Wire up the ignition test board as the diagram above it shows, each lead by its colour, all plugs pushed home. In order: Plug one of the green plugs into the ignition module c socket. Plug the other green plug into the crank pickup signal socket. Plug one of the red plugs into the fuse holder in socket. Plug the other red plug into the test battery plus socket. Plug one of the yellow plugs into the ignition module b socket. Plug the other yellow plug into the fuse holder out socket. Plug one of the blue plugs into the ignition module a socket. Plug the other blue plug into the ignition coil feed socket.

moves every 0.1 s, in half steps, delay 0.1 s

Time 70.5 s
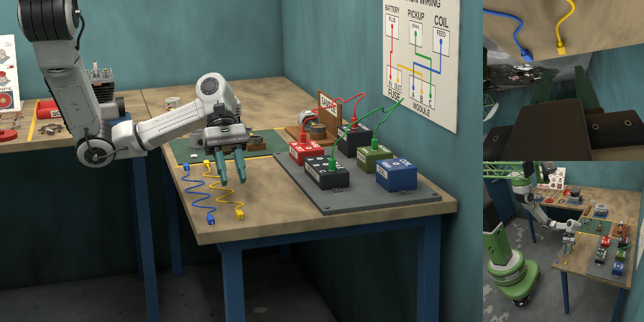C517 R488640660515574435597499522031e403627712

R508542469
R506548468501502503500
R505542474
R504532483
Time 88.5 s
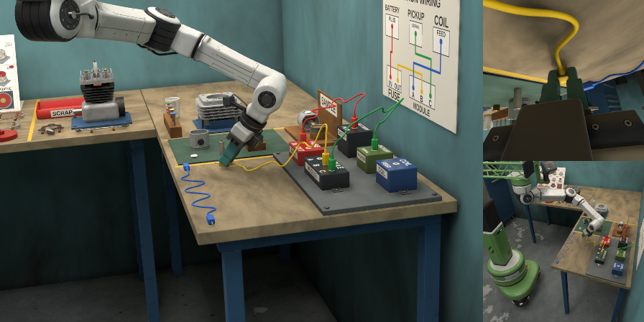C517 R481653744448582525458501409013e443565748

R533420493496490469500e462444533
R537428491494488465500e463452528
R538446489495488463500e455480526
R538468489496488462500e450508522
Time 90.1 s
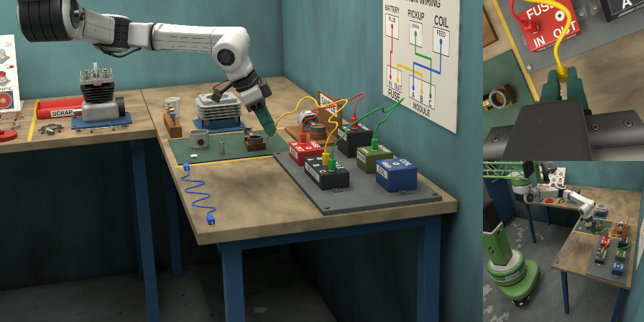C517 R514632736543589510501511401013e412567760

R538492493496490462500e473546490
R542490494496488462500e476554485
R545492496496488462500e484556480
R553500499496490466500
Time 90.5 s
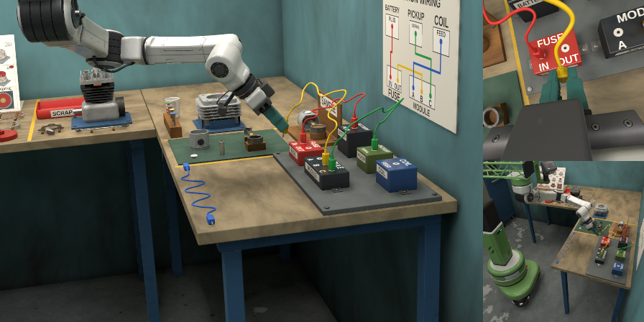C517 R522630735565575512512506401013e407577758

R559506505495492471500
R557510508498494477500
R545510508500494486500
R526506505500496493500
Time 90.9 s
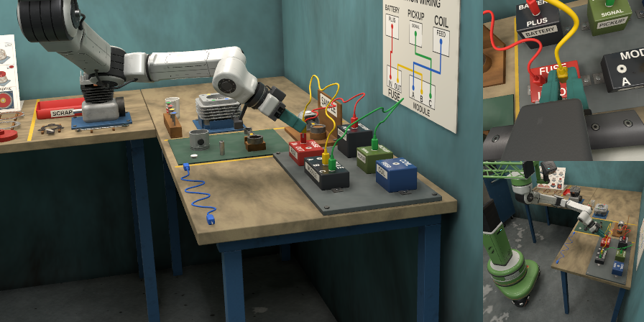C517 R534631736577562514518501402013e408587753

hold
hold
hold
hold
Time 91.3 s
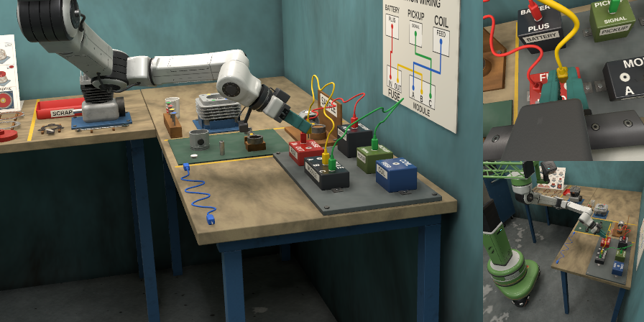C517 R536632737579560515519500402013e410589752

hold
R501510498
R501520498500502500500
R501524498
R500524500e500506496
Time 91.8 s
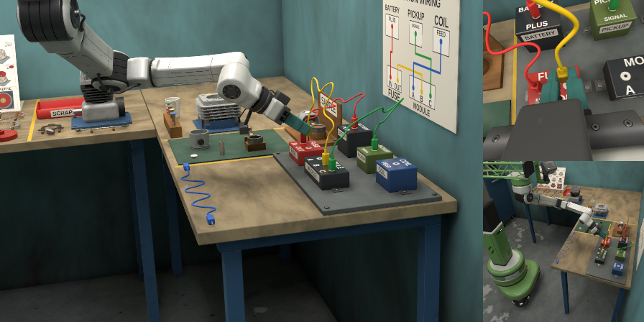C517 R536634736579560515518500402013e410590751

R500522500e500506496
R500518500e500508496
R498516499e500508496
R498518499e502504497
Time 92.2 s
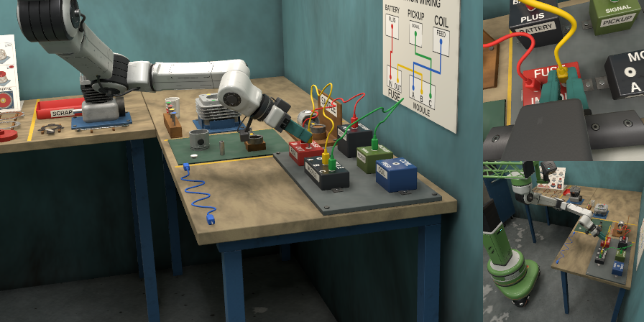C517 R536638736579560514518500402013e410592750

R500520500e506502499
Re506502499
hold
hold
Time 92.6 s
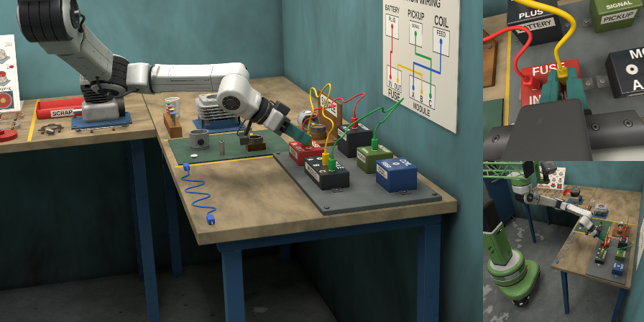C517 R536640736579559514518500402013e410592750

R501518498498500506500
R501530498
R499542497498500511500
R497550498499500513500
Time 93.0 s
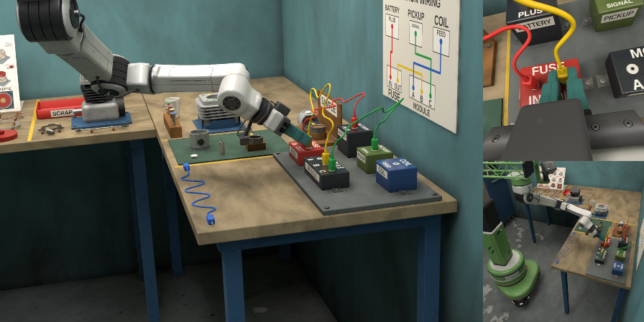C517 R536640736579560514518500402013e410592750

R497546498
R497542498
R499530497498498511500
R501516498498498506500
